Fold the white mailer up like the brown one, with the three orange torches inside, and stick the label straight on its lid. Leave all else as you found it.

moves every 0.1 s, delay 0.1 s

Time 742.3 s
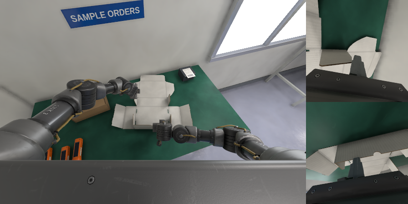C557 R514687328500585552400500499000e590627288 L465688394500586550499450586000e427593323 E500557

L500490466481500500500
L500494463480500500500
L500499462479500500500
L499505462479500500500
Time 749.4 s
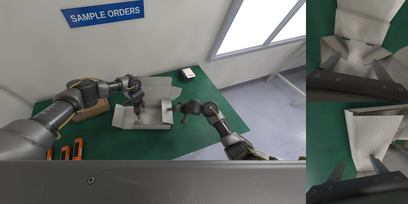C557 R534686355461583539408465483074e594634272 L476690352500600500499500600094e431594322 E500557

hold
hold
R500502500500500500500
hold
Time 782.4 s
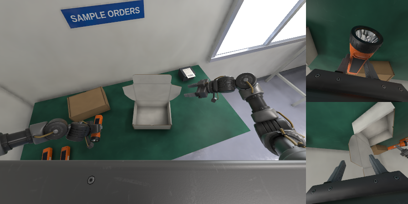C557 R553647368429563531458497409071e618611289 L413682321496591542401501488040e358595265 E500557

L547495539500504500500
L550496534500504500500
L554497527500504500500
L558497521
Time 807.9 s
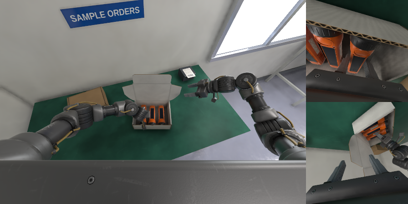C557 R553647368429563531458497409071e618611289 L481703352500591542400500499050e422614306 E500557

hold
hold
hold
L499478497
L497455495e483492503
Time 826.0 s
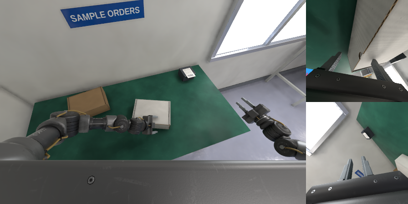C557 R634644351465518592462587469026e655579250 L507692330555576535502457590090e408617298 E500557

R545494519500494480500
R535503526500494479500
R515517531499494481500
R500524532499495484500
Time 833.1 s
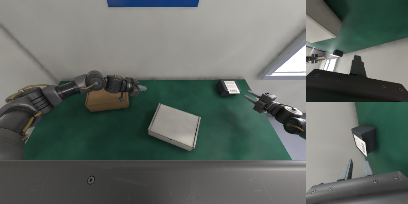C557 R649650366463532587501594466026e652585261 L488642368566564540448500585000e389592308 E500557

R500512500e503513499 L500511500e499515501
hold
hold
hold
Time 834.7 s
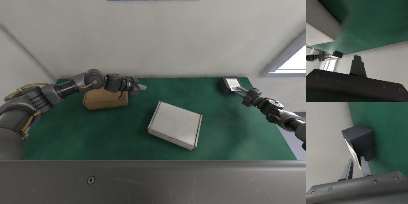C557 R643658381464532587501594466023e642595274 L488640368565564540448500585000e389591309 E500557

hold
hold
R500505499
R500506499 L500500502
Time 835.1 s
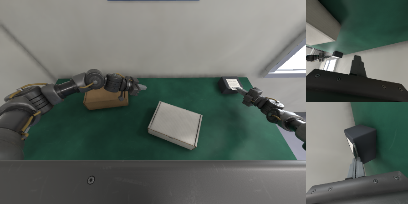C557 R644656382464530588501595468000e642595275 L489640368566564540448500585000e389591310 E500557

R501498496 L500495504
R502487493 L499489507
R504473488 L499484508
R502462484 L498484507
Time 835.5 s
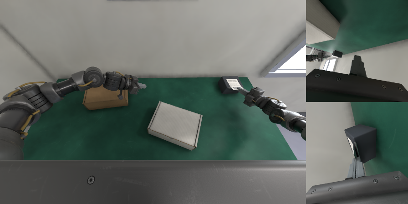C557 R643653379464532588500594466000e644592271 L488638369565564540448500585000e388589309 E500557

R488464482 L498489505
R470472483501500500500 L499496502
R453485487502500500500
R445494489503501500500
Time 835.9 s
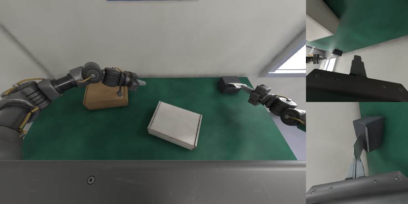C557 R637641373464532588501594466000e653580263 L487634371566564540448500585000e388587311 E500557

R440499491503501500500
R440500491503501500500
R439500490e495511504
R440499490502500500500e494513505
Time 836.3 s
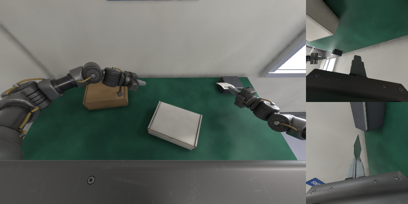C557 R611641368466528590500595470000e653582260 L488634371566564540448500585000e388587311 E500557

R441499491503501500500e491518507
R440500491503501500500
R440500490503501500500
R441500490503500500500
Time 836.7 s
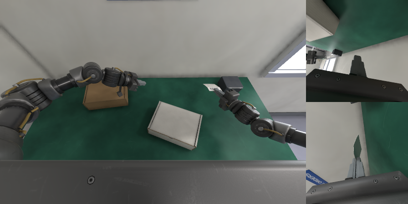C557 R591640365467526591500596473000e650587262 L488634371565564540448500585000e388587311 E500557

R441500490503501500500
R441499491
R440500490502501501500
R441499491503501500500e465539510
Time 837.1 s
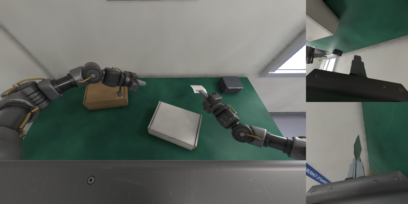C557 R566640361468522592500597476000e639604265 L488634371565564540448500585000e388587311 E500557

R440500490503501500500
R440499491503501500500
R440500490502501500500
R440500490502501500500
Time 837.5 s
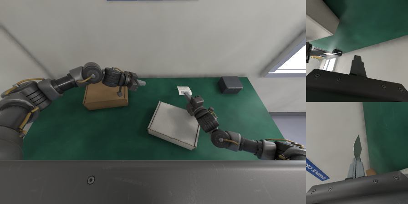C557 R545640357469519593499598480000e627616268 L488634371565564540448500585000e389587311 E500557

R440499490503501500500e443536502
R441500490503501500500e441531501
R441500490503501500500e439528499
R440500490502501500500e436524497
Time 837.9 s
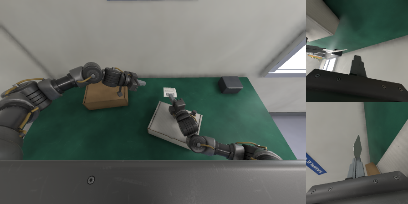C557 R522640353470516594499599483000e605630268 L488634371565564540448500585000e389587311 E500557

R440499490502501500500e435520496
R445499491502501500500e440514496
R464500493e461507497
R484500497
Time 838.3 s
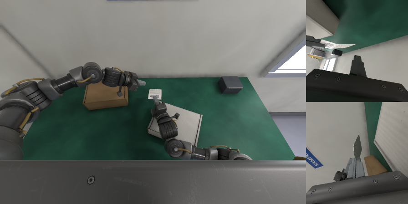C557 R499640349472513595499599486000e577639266 L488634371566564540448500585000e389587311 E500557

hold
R501500500500500500500
hold
hold
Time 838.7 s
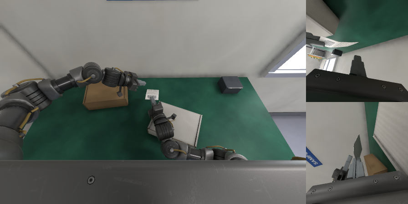C557 R498640349472513595499599486000e576639266 L487634371565564540448500585000e388587311 E500557

R500500500
hold
R502499501 L500499501
hold
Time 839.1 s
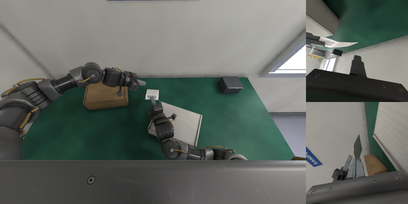C557 R498640349472513595499599486000e576639266 L488634371566564540448500585000e389587311 E500557

hold
hold
B499500499
B493500490
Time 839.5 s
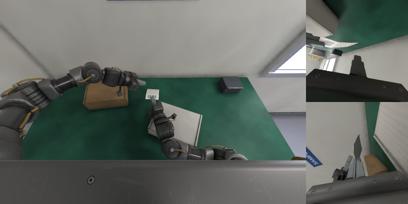C557 R499640349472513595499599486000e577639266 L487634371566564540448500585000e389587311 E500557

B480500474
R501499498 L502499498500501500500 B466501454
B455502439
R503497495 L504496495 B450503431
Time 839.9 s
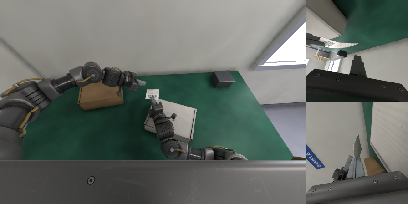C557 R499640349472514595499599486000e577639266 L488634371566564539449500586000e389587310 E500557

R502499498 B450503433
B454503440
B464502454
B479501472
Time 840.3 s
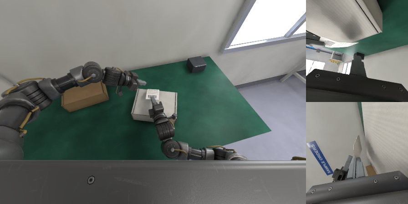C557 R499639350472513595499599486000e576639270 L488634372566564539449500586000e387587312 E500557

R498501502 L498501502
hold
hold
hold
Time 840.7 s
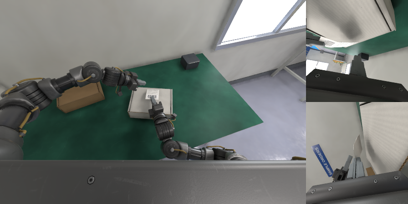C557 R499640349472513595499599486000e577639266 L488634371566564539448500586000e389587311 E500557

L500498497
hold
hold
hold
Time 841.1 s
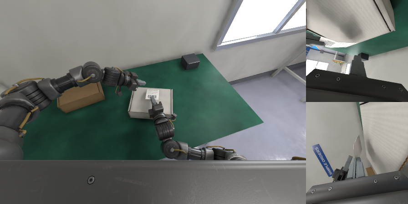C557 R499639349472513595499599486000e576639267 L487634371566564540449500586000e388587312 E500557

hold
hold
hold
R500512498499500500500 L509507499
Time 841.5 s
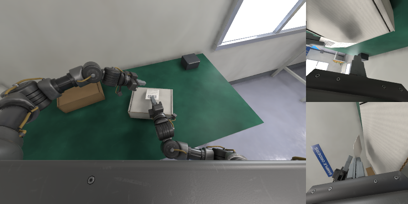C557 R499640349472513595499599486000e577639266 L487634371566564539449500586000e389587311 E500557

R499523497498500500500 L518515499
R499528495497500500500 L524520498
R499523495 L524519498
R499519495 L524518497
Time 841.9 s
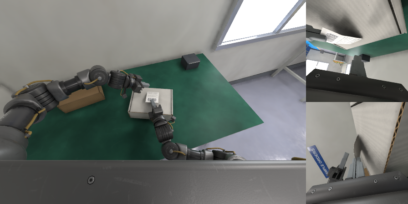C557 R498647348472516595499599483000e576640264 L494639371566564539449500586000e393590312 E500557

R499516496 L522520497
R500510497 L515525498
L506530500
L501525500
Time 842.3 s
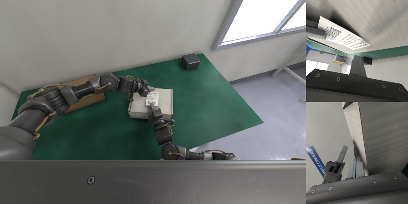C557 R498653347472516595499599483000e576640262 L501650370566564539449500586000e401598312 E500557

R499500500499500500510 L499518500
R499498500500500500508
R500496500500500500514
R500496499
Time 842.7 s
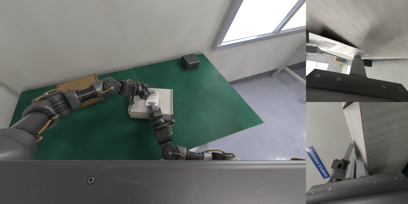C557 R498652347472516595499599483011e576640263 L501654370566564540449500586000e402600311 E500557

R500497498 L499503500
R499498489
R499498481
R498500474e499504484 L500503499
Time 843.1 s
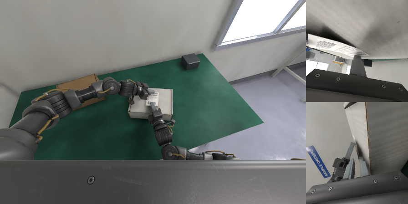C557 R498651343472517595499598483014e576641260 L501653370566563540449500586000e402600311 E500557

R498499472e499503483 L500503498
R502496469e503503480 L499503492
R509493467499500501507e509502476 L498503486
R525492472497500501500e524500480 L498503481
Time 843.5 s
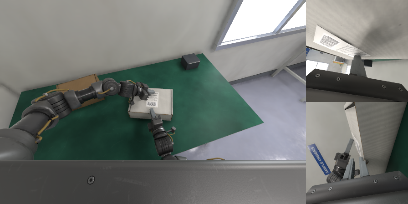C557 R498650333472517595499598482014e576642254 L501654369566563540449500586000e402600310 E500557

R540492481495500501514e538495486 L498503480e492502494
R550492488494500500500e547491491 L499503480e492502494
R552492491494500500506e549487493 L499503481e492502494
R551493491494500500500e550484493 L498504481
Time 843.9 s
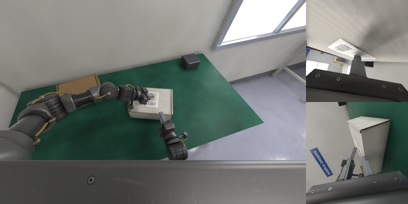C557 R513647325472523593498597476034e589640248 L501654361566563540449500586000e398601308 E500557

R550493491494501501506e550481494 L497504480
R550493490494501501500 L498504479
R548493491495500501500 L498503480
R532495495497500500500 L498503481
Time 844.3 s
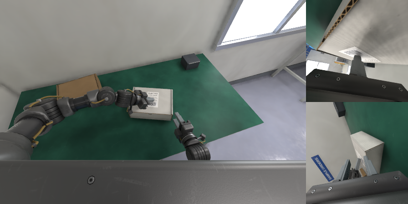C557 R533644322472530591498595468040e609633246 L500654354566563540449500586000e395603305 E500557

R514498499 L498503480
L498503480
L497503481
L498503487
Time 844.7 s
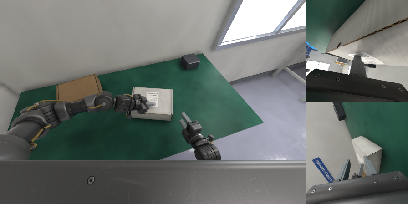C557 R539643321472532590498594466040e618628245 L500654347566564540449500586000e393605301 E500557

L499503494
hold
hold
hold
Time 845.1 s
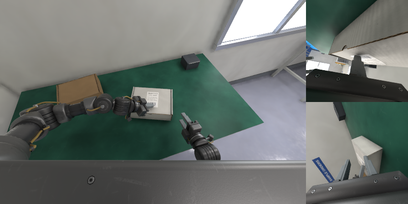C557 R539643321472532591498594466040e617628245 L500654344566564540449500586000e391606300 E500557

hold
L497489500
L493476500500500501510
L480466501
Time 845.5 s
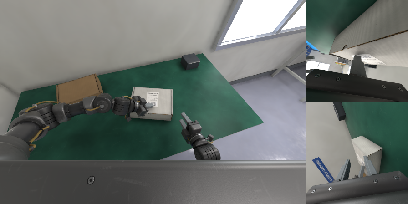C557 R539643321472532591498594466040e618628245 L499652344566564540449500586000e391605300 E500557

L465470500500500500519e468471498
L453473501
L449475501499500500511
L448477501
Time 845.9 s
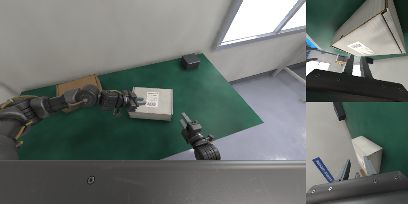C557 R539643321472532591498594466040e618628245 L485640344566564540448500586026e380595300 E500557

L449477502500500500510
L449477502
L452478501
L468486500
